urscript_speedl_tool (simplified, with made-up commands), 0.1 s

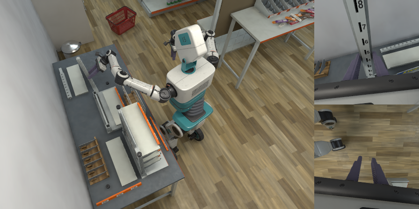R 132 1481 1463, 0 100 0, -29 0 96, 30. L -560 1386 1173, -76 56 -33, -34 9 94, 37. Base. Camera 1709, -1 84 54, 100 1 0

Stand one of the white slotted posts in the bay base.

right: speedl(in_tool([0.000, 0.000, 0.000, 0.00, 0.00, 0.00]), a=5)
right: rq_move(194)
left: speedl(in_tool([-0.073, 0.031, 0.052, 0.10, 0.24, -0.31]), a=5)
left: rq_move(255)
set_base([0.000, 0.000, 0.00])
